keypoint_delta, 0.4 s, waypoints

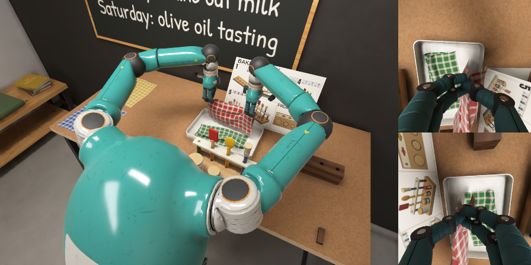R 225 664 774, 5 99 9, -46 10 -88, 0, tips 0 -9 143, 12 4 141, -12 0 146. L 54 664 871, 4 100 8, 47 -10 88, 0, tips 0 4 142, 12 -4 144, -12 -1 146. Base. Camera 828, 0 71 70, 100 0 0

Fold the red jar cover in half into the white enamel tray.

R494470490501500500501500500t500520488i500494498m500479488 L494471489502499503498500495t500481488i500514493m500522487 B500500500
